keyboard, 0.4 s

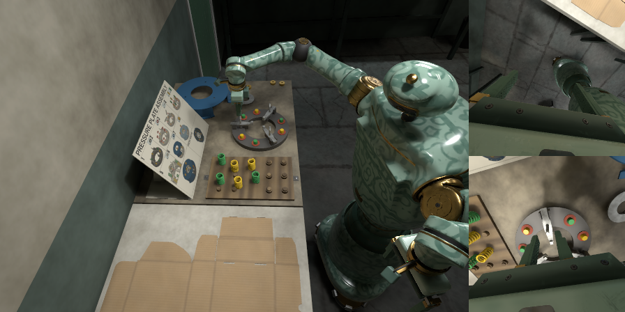R -47 810 968, -1 100 0, 8 0 100, 32. L 323 705 211, 0 100 0, -14 0 99, 110. Base. Camera 925, -6 75 66, 100 8 0

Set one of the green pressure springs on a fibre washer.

R> d9 r27 s49 e4 z11
